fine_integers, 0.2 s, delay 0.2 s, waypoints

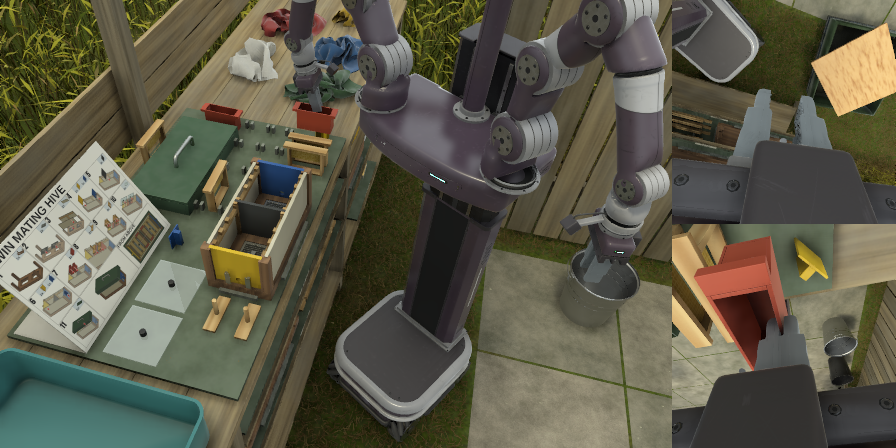R 0 -482 171, -13 21 -97, -86 -51 0, 2. L 137 437 335, -1 1 -100, 78 63 0, 24. Base. Camera 969 544 1151, -49 -47 -73, -71 70 3
38,-48199,17079,-26054,14911,3330,209,13749,43739,33454,-13497,-28275,-90,2402,0,0,0

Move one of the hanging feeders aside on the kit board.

5569,-45537,19002,-25997,14925,3393,0,13793,43681,33483,-13493,-28268,-70,2402,-5,-7,4
